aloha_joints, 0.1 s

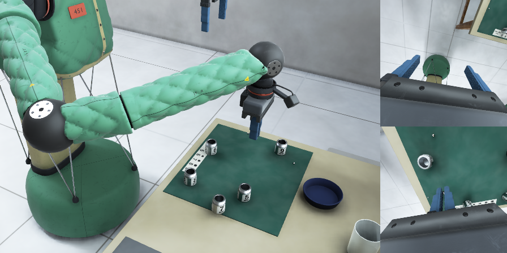R joints 75 39 -67 90 78 -103 47, 872 -220 56, 0 0 -100, 0 -100 0, 6. L joints 89 28 -66 113 98 -112 87, 641 3 245, 0 0 -100, 0 -100 0, 110. Torso joints 519. Camera 1094 -1046 663, -36 73 -58, 89 46 2
[1.550, 0.482, -1.159, 1.972, 1.708, -1.947, 1.510, 1.00, 1.315, 0.675, -1.174, 1.565, 1.356, -1.790, 0.826, 0.06, 0.519]

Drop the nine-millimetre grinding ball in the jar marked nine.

[1.551, 0.482, -1.159, 1.971, 1.708, -1.948, 1.510, 1.00, 1.321, 0.677, -1.176, 1.566, 1.362, -1.791, 0.827, 0.00, 0.518]
